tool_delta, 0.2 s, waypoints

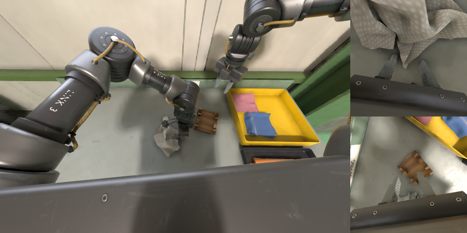R 217 390 403, 0 100 0, 68 1 -73, 40. L 38 582 262, 0 100 0, -1 0 100, 53. Base. Head -5 58. Camera 602, 0 85 53, 100 0 0

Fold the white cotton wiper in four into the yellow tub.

R500500500 L500498504500499500497 E500500
